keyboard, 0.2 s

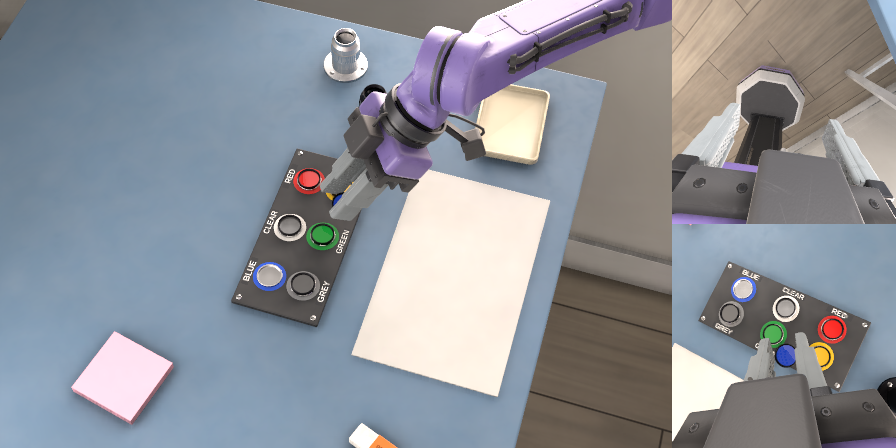R -5 1025 706, -54 82 -16, -29 0 96, 26. L 360 905 367, 0 100 0, -36 0 93, 94. Camera 1077, -1 84 55, 100 1 0

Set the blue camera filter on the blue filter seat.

R> a33 f3 s30 q5 x4
